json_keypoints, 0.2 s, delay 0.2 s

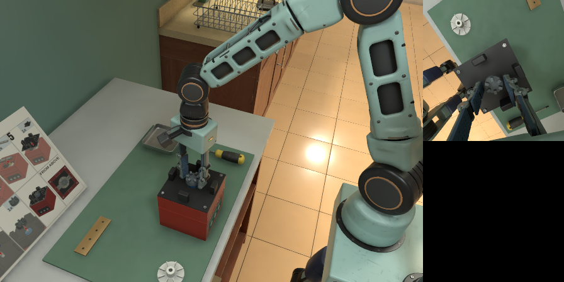R 463 7 179, 0 0 -100, 97 -24 0, 47. Base. Camera 223 575 855, 24 -70 -67, -93 -36 5
{"arm": {"points": [463.1, 6.6, 298.6, 430.7, 14.9, 178.6, 495.5, -1.1, 178.6]}, "base": [0.0, 0.0, 0.000]}

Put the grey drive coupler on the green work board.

{"arm": {"points": [463.8, 6.0, 298.7, 453.6, 5.4, 178.7, 473.6, 7.4, 178.7]}}
